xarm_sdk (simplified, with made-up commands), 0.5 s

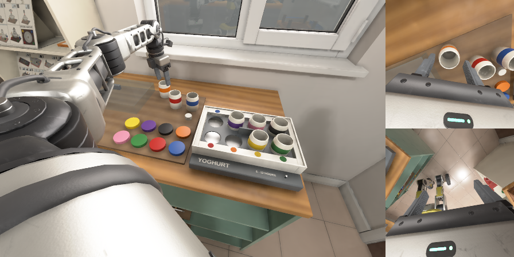R 310 -290 285, 0 0 -100, 0 -100 0, 110. L 467 637 98, 11 -1 -99, -5 -100 0, 68. Base. Head 46 45. Camera 97 58 449, 49 50 -71, 72 -70 0
right.set_servo_cartesian([309.9, -289.7, 284.8, -180.0, -0.1, 0.0])
right.set_gripper_position(850)
left.set_servo_cartesian([467.2, 637.0, 97.8, 179.9, -6.5, -2.9])
left.set_gripper_position(527)
base.move(0.0, 0.0, 0.0)
head.move(45.7, 45.3)

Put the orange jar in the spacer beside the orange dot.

right.set_servo_cartesian([310.0, -289.4, 284.9, -180.0, -0.1, 0.0])
left.set_servo_cartesian([467.6, 638.1, 66.2, 179.9, -6.6, -2.9])
